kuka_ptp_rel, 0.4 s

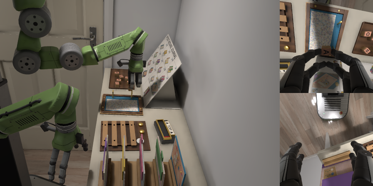R joints -19 -45 90 73 105 165 34, 376 -95 101, 0 0 -100, 0 100 0, 126, tips 18 -74 147, 18 74 147, -18 74 147, -18 -74 147. L joints 36 -19 96 33 123 144 25, 416 445 115, -1 1 -100, -47 88 1, 21, tips 18 18 146, 18 -19 146, -18 -7 142, -18 7 142. Torso joints 686. Base. Camera 715 -569 743, -21 82 -54, 95 30 8

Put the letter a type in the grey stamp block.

R: PTP_REL {A1 -0.01, A2 -0.14, A3 0.04, A4 0.14, A5 -0.01, A6 0.01, A7 0.00}
L: PTP_REL {A1 -14.51, A2 13.18, A3 -6.44, A4 -9.21, A5 3.93, A6 -5.18, A7 -22.06}
L: GRIP(6.3)
